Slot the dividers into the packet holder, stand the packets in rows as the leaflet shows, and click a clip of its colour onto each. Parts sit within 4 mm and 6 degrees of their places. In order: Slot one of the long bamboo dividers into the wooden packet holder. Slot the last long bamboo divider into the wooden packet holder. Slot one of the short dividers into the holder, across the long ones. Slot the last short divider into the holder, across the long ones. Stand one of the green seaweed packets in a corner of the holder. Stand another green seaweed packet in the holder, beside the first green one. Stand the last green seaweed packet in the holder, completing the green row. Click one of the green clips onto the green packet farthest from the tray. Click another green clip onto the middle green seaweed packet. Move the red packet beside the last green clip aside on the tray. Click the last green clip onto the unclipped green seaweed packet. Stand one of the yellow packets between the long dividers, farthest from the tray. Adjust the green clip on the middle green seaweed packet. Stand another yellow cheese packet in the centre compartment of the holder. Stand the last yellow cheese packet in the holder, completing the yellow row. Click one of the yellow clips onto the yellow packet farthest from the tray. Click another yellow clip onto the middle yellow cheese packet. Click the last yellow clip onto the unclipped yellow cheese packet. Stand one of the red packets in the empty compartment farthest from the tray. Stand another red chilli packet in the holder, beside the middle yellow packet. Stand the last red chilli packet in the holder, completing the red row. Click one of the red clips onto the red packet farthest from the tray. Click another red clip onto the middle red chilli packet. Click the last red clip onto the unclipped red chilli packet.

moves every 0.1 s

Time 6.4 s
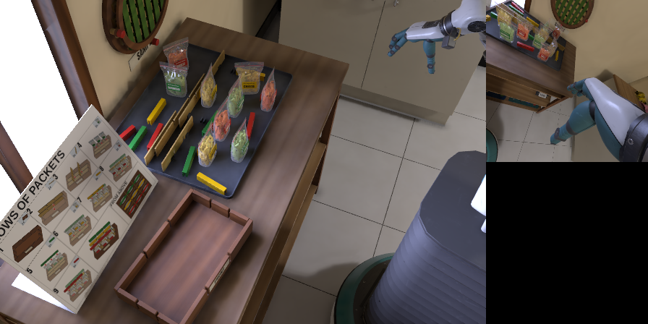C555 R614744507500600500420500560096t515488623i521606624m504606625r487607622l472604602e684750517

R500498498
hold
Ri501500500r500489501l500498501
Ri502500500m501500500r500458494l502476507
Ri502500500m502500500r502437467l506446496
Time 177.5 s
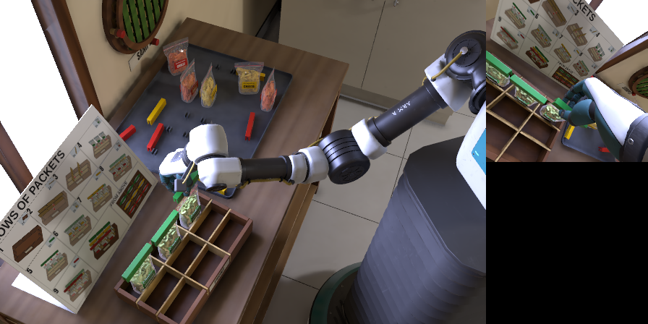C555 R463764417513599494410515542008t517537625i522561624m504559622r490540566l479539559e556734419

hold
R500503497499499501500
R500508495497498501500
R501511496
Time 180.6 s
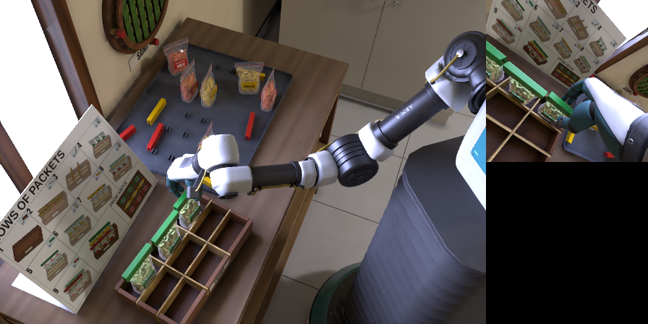C555 R465773420506600496409507541033t515523624i524570625m506570625r490540566l479539559e563741422

hold
R501499499
hold
hold
Rt501514500i498494500m497493501
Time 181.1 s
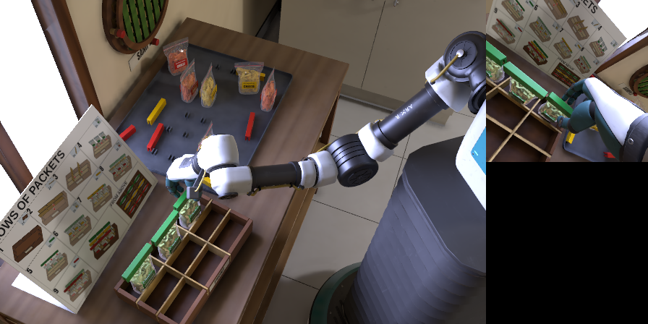C555 R465774420506600497409507541033t515523624i524571625m506570625r490540566l479539559e563740421

Rt502518498i498488497m498488496
Rt502519497i498488497m499488495
Rt502516496i499488496m500488494
Rt502520495i499490497m500489495
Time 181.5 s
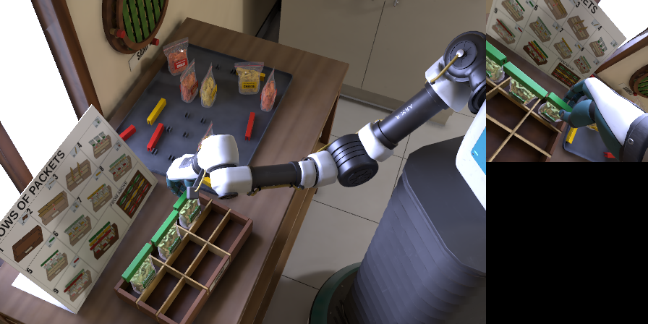C555 R465774420506600496409507541009t517536624i522562624m504560622r490540566l479539559e563740421

Rt502521494i499490497m501489495
Rt501525491i499490497m501489494
Rt501527489
hold
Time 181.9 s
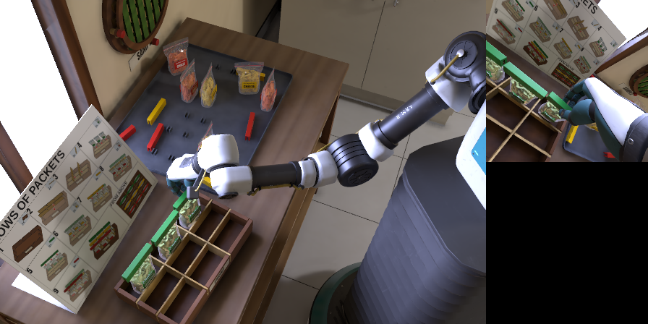C555 R465773420506600496409507541008t517538625i522562624m504559622r490540566l479539559e563740422

Rt501526489i499488496
hold
hold
R501506500499500499500
R501513500498500499500
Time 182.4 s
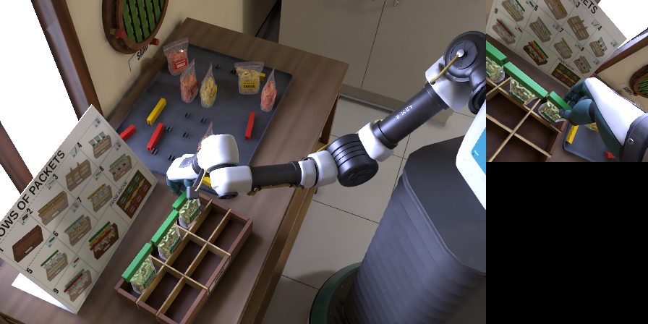C555 R465774420507600496409508541007t517538625i521562624m503559622r490540566l479539559e563740422

R502513500
hold
hold
R502510500
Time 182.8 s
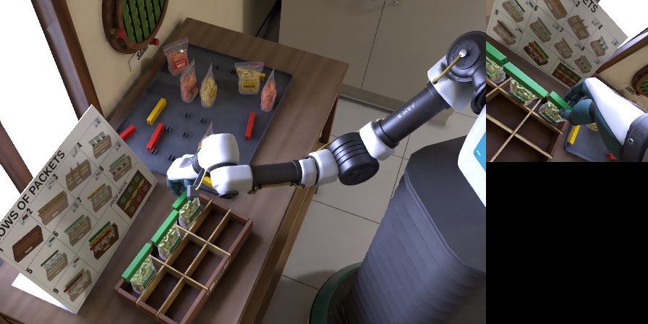C555 R465774420506600494409508541007t517538625i521562624m503559622r490540566l479539559e562740422

R502505500
R502499499
R502493499
R502489499
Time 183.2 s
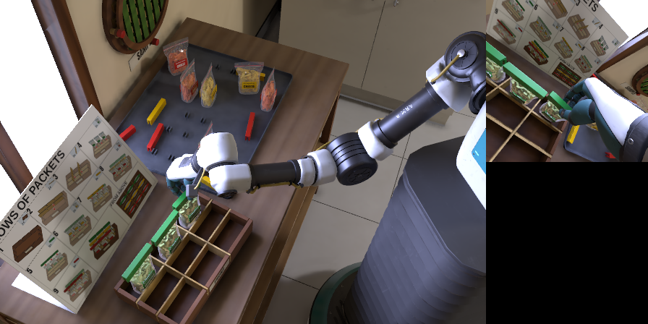C555 R465774420507600494409509541007t517538625i521562624m503559622r490540566l479539559e562740422

R502489499
hold
R502496499
hold
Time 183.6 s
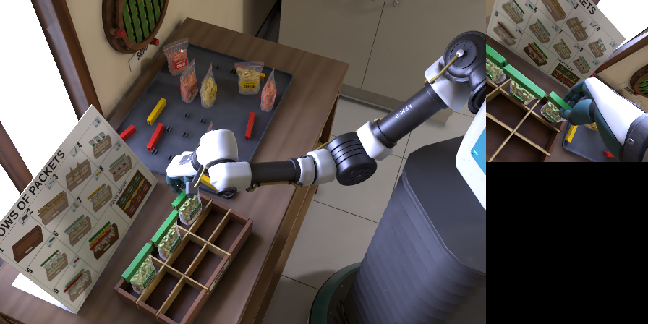C555 R465771420507600494409509541007t517538625i521563624m503559622r490540566l479539559e562740422

hold
hold
R502499500499498500500
R502500500498496501500
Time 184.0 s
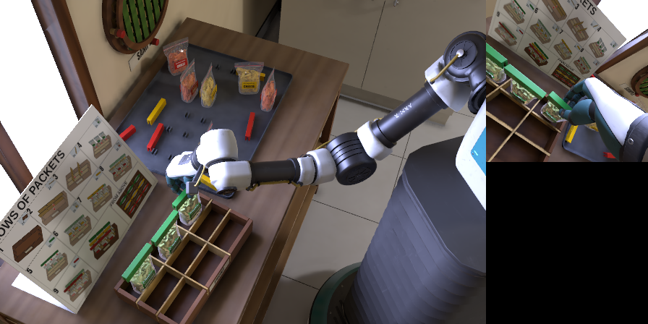C555 R466772420508600494408509539007t517538625i521563624m503559622r490540566l479539559e562740422

R502501500497495501500
R502501500497495502500
R502503500
R502506500
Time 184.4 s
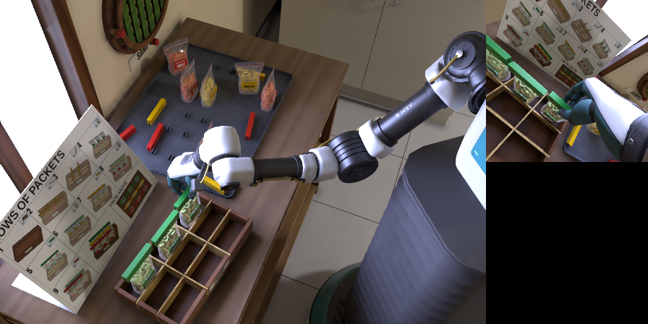C555 R466773420506599491406509534007t517538625i521563624m503559622r490540566l479539559e564742425

R501503499
hold
hold
R502497499499499499500
R501495499499498499500
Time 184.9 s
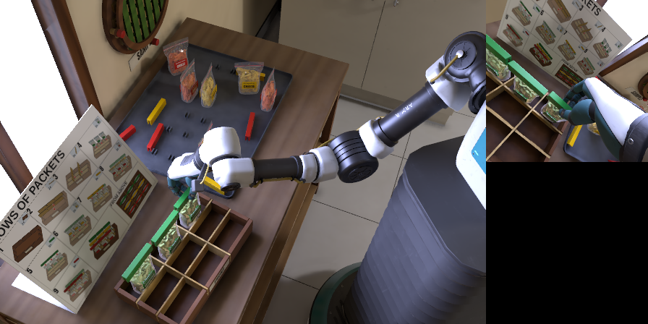C555 R466774420506599491406509534007t517538625i521563624m503559622r490540566l479539559e564742425

R501497499499498499500
R501501499
R502502500
hold
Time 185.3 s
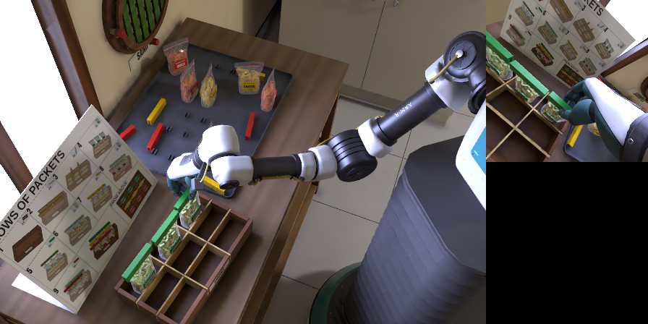C555 R466774420507599490406510532007t517538625i521562624m503559622r490540566l479539559e563742426

hold
hold
R501501499t500513495i500494498m501494497
Rt501500500i500499500m500499500
Rt500498500i500502500m500502500
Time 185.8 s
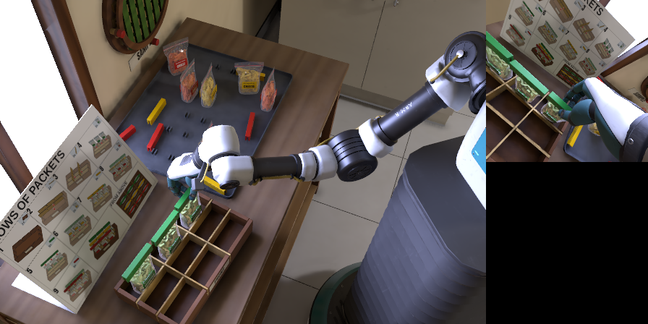C555 R466774420507599490406510532010t518536625i521563624m503559622r490540566l479539559e563742426

Rt500497499i500505500m499505500
Rt499487499i500511500m500512501
Rt498486499i501511501m501512503
Rt498491500i502504501m502506503
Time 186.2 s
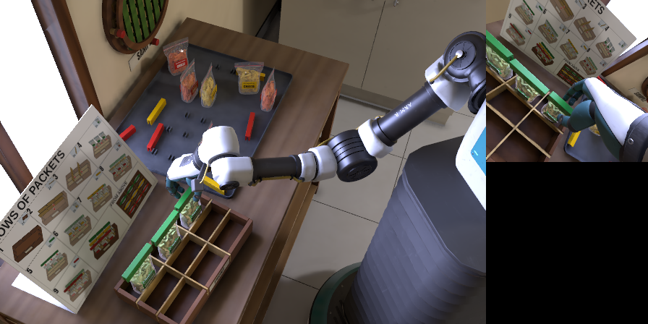C555 R466775420508599490406511532033t516524624i522574625m504571624r490540566l479539559e563742426

Ri502497501m502499502
Rt499501500m502498501
hold
hold
hold
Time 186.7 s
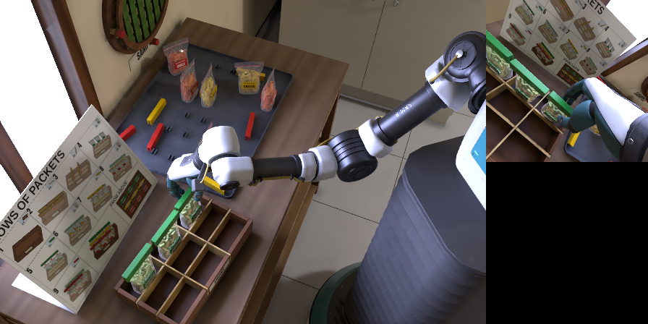C555 R466775420508599490406511532031t515524624i524570626m506570625r490540566l479539559e564742426

R501491500
R501479500
R502469507
R505469521501499501500
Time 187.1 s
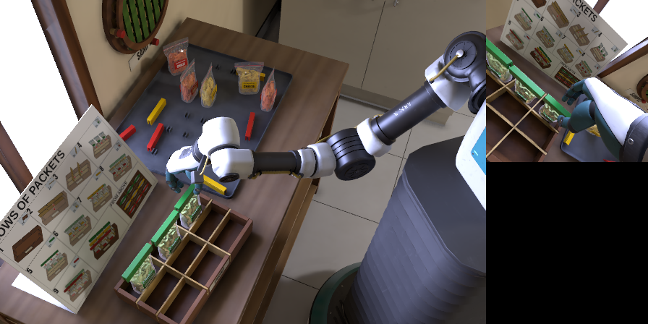C555 R466767422507599490406510532031t515524624i524570626m506570625r490540566l479539559e562741426

R508476538502497501500
R510488549503496501500
R511495556503496501500
R511499557503496501500
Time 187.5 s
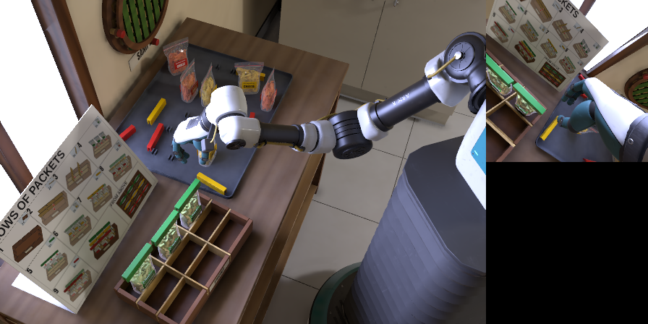C555 R470763443506600494404507527031t515524624i524570626m506570625r490540566l479539559e564743442

R511498556502496501500
R511498555502496501500
R511499554502496502500
R511503551503496502500
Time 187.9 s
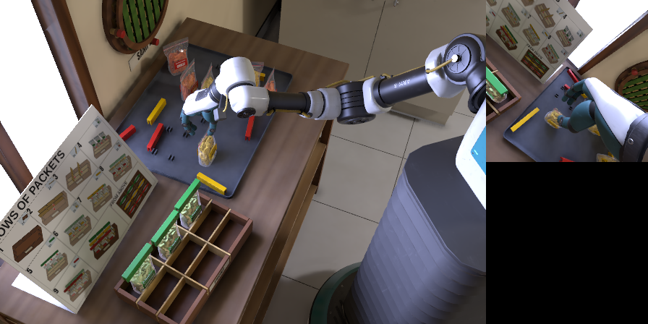C555 R474763465504600497402505522031t515524624i524570626m506570625r490540566l479539559e570741465

R509510539
R505518520
R502519505
R501511499
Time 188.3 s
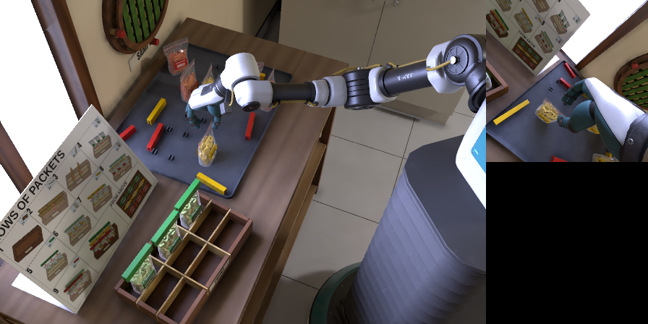C555 R475770473504600499402504520031t515524624i524570626m506570625r490540566l479539559e575739475

hold
hold
hold
R501505500
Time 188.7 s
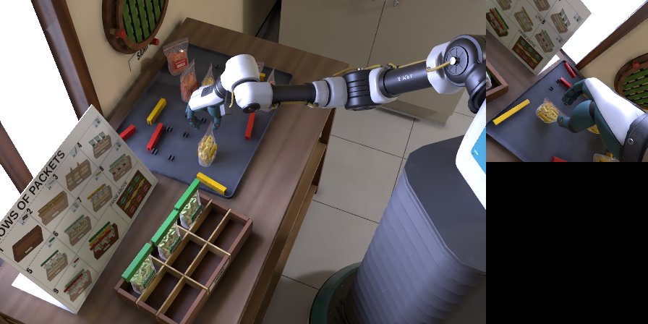C555 R475770473504600499402504520031t515524624i524570626m506570625r490540566l479539559e576739475

R501512500500502501500
R501516499
R501515499
R501514499
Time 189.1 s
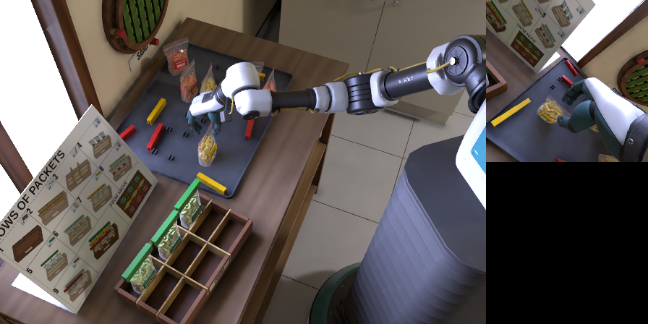C555 R475777473503600499403503522031t515524624i524570626m506570625r490540566l479539559e577741473

R501513499
R501507499
hold
R501499500
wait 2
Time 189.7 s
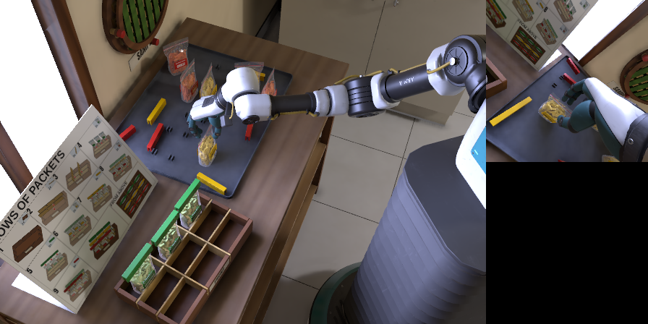C555 R475780473503600499403503522031t515524624i524570626m506570625r490540566l479539559e578742472

hold
Rt500508500i498496500m498495500
Rt500511500i498492498m498492497
Rt501511499i499492498m498492497
Rt502512498i500492497m500492496
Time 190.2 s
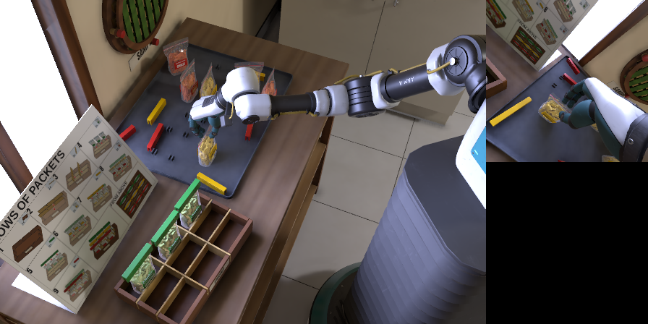C555 R475780473503600499403503522012t516535624i522562624m504561623r490540566l479539559e578742472

R501498499t502513497i500493498m500493497
Rt502512497i499494498m500493497
Rt501509498i499494499m500494498
Rt501511497i499494498m500494498
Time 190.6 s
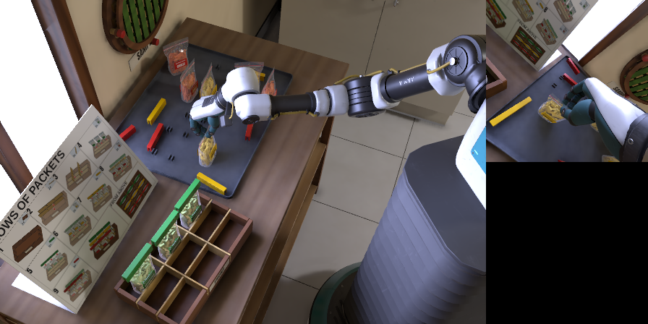C555 R475780473503600499403503522000t517543623i521557623m504555620r490540566l479539559e578742472

Rt501512496
Rt500515494i499493497
Rt500517493
Rt501519491
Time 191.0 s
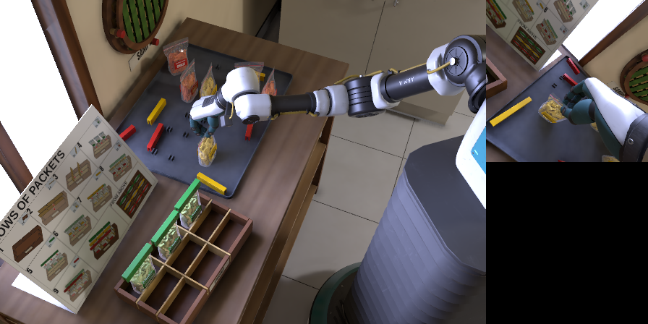C555 R475780473503600499403503522000t517544623i521558623m504555621r490540566l479539559e578742472

Rt501520490
R501493499
R501485499
R500474499501501500500
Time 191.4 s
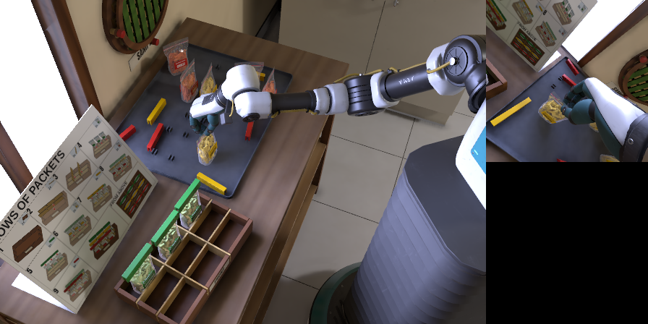C555 R475777473503600499403503522000t517546622i521559623m503555621r490540566l479539559e577742472

R499465497501502500500
R497458493500504500500
R494452489500507501500
R492450487500510501500
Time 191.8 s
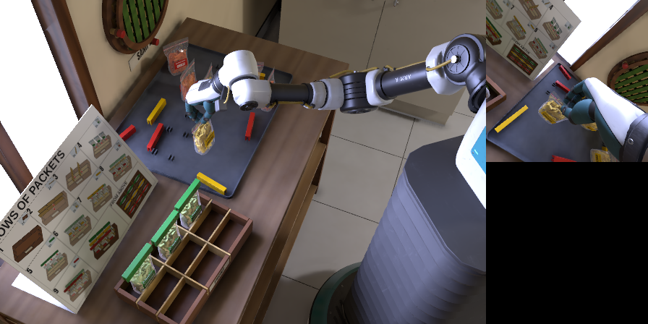C555 R473760471502600499404502529000t517546622i521559623m503555621r490540566l479539559e573739472

R491450485500511501500
R491452485500510501500
R492455486501509500500
R493460489501508500500
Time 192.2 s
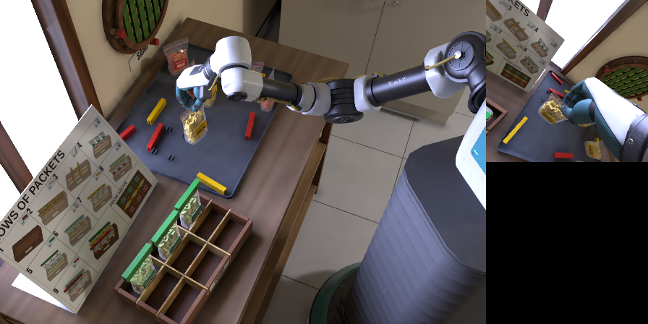C555 R469742465501600499410501543000t517546622i521559623m503555621r490540566l479539559e562735462

R495468491500507500500
R498479494500505501500
R500489497
hold
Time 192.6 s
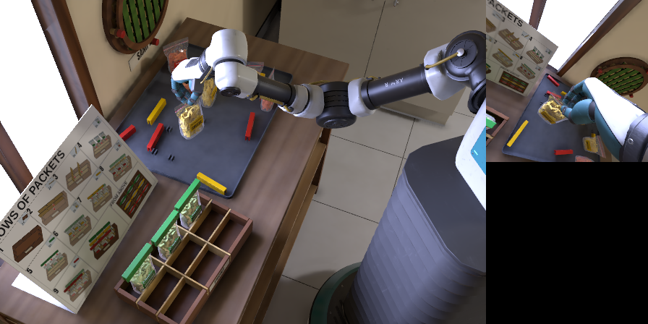C555 R468735463500600499412501548000t517546622i521559623m503555621r490540566l479539559e556732456

hold
hold
B500500501
B500500508
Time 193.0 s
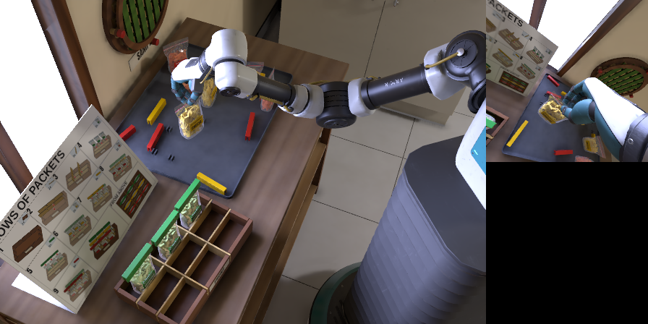C555 R468736463500600499412501547000t517546622i521559623m503555621r490540566l479539559e556732456

B500500522
B500500537
B500501551
B500501563
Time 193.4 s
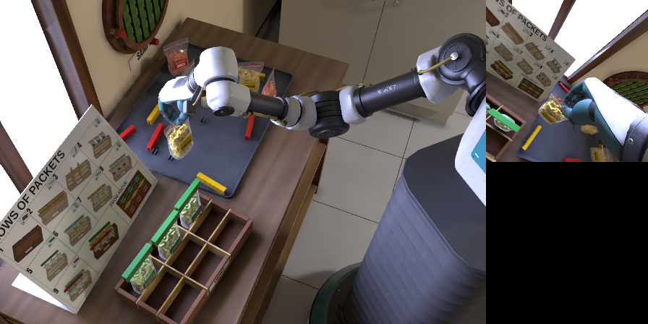C555 R461736444500600499407501537000t517546622i521559623m503555621r490540566l479539559e550732448

B500500570
B500500574
B500501574
B500501570
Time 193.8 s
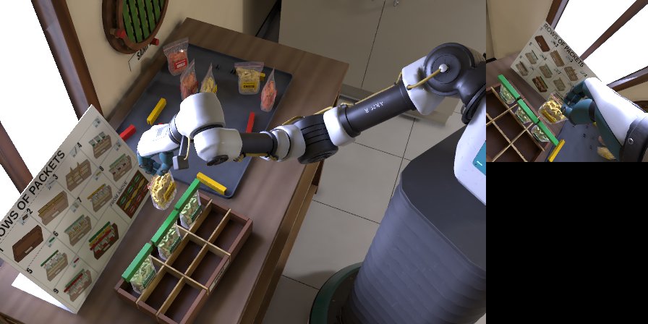C555 R454736407501600499401501516000t517546622i521559623m503555621r490540566l479539559e541732430

B500500562
B500500550
B501500537
B501500521
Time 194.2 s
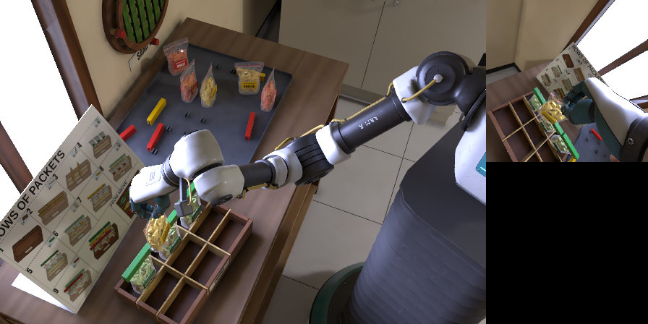C555 R454735383501600499400501503000t517546622i521559623m503555621r490540566l479539559e536732416

hold
hold
hold
hold
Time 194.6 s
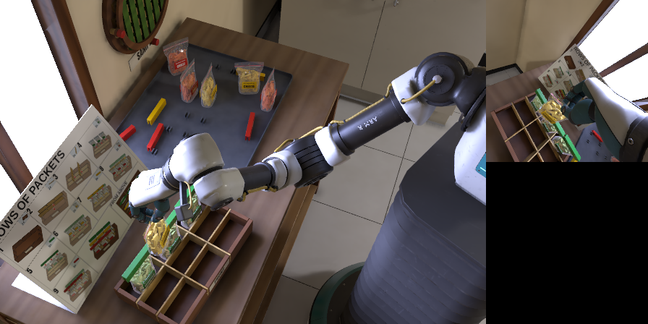C555 R454735382501600499400501503000t517546622i521559623m503555621r490540566l479539559e536732415

hold
hold
R501507493500503501500
R500517487500507501500
R500529478500511501500
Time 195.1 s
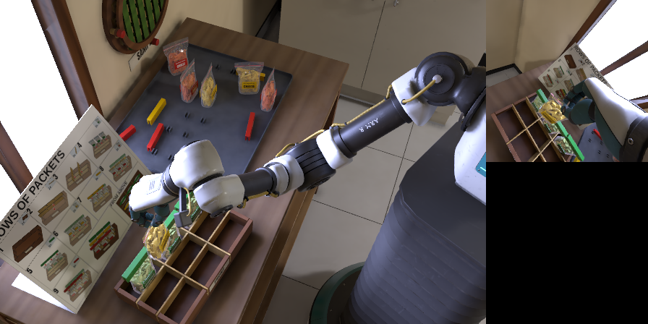C555 R454738381500600499400500505000t517546622i521559623m503555621r490540566l479539559e537733412

R499534474500514502500
R499538473500514502500
R499537477500512502500
R500532486500508501500
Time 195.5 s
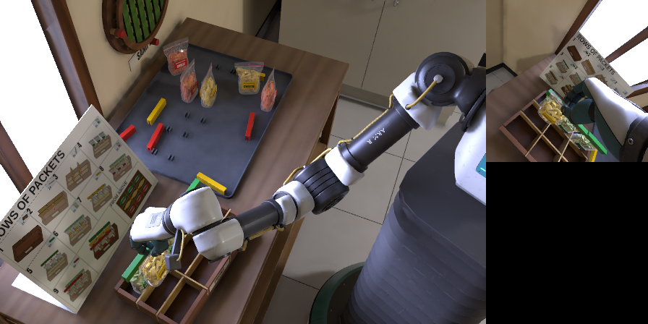C555 R452754370498600499403498525000t517546622i521559623m503555621r490540566l479539559e543736400

R501525495500504501500
R501514500
hold
hold
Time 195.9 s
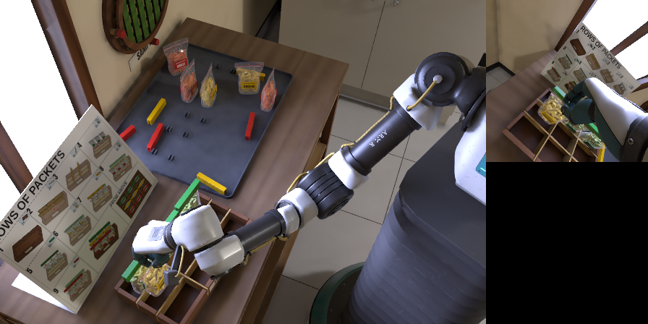C555 R452762368498600499404498529000t517546622i521559623m503555621r490540566l479539559e545737399

R502498499
hold
hold
R503503500
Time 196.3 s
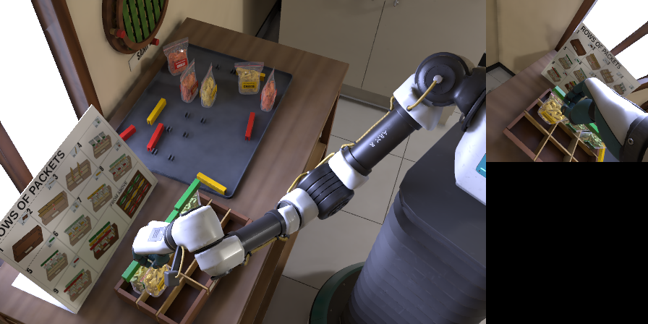C555 R452762368497600499404498529000t517546622i521559623m503555621r490540566l479539559e545737399

R504509501501500500500
R503513500
R502513500
R502518500
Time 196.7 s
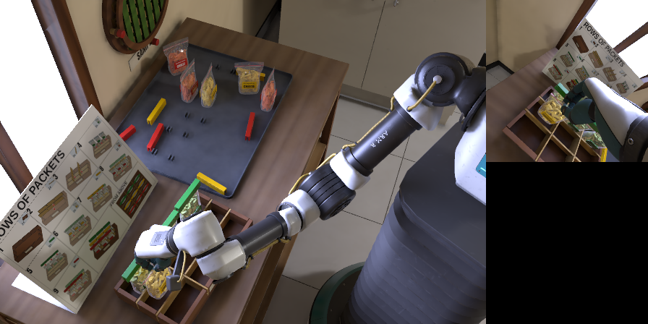C555 R452766368498600500404498529000t517546622i521559623m503555621r490540566l479539559e546738399

R502522500
R501521500
R501516500
R502509500
